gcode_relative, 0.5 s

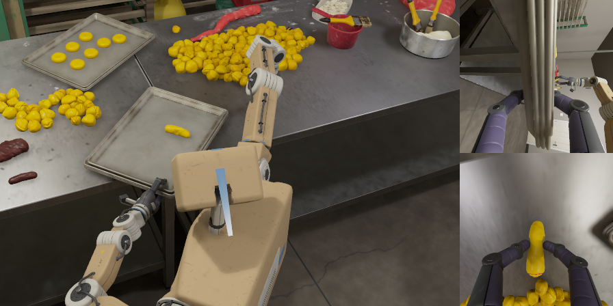R 148 -810 57, 6 -9 -99, 84 55 0, 20, tips 0 -18 146, 0 18 146. L 322 -306 9, -2 -98 -21, 0 -21 98, 13, tips 0 16 146, 0 -14 146. Camera -194 750 1304, 20 -69 -69, -94 -34 7

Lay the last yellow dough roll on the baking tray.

T1 G91 G1 X-0.1 Y0.3 Z5.1 A0.0 B0.0 C0.0 S4.5
T2 G91 G1 X0.0 Y0.0 Z0.0 A0.0 B0.0 C0.0 S0.0
